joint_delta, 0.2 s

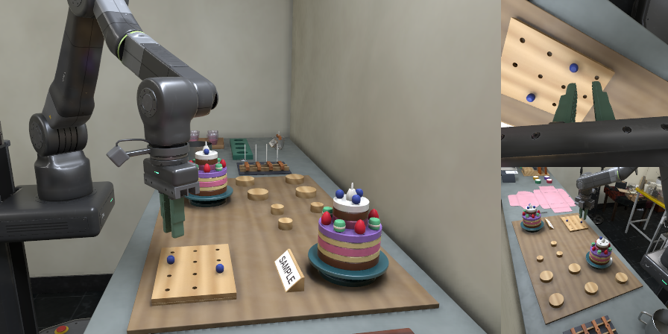R joints 50 47 69 0 64 -82, 387 -488 80, 0 1 -100, -53 85 0, 19. Torso joints 449. Base. Camera 423 -1140 357, 15 96 -25, 99 -16 0

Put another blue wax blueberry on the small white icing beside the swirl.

R513516480496500521500 B500500500
